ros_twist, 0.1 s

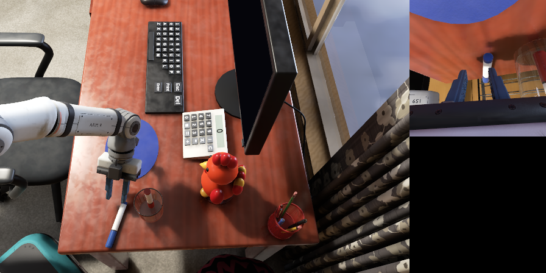R 513 -138 784, -57 -33 -75, 50 -86 0, 34. Camera 422 -492 1752, 38 27 -89, 67 -74 6

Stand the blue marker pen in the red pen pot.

twist: {linear: {x: 0.019, y: -0.027, z: -0.003}, angular: {x: -0.01, y: 0.03, z: 0.08}}
gripper: {position: 0.034}
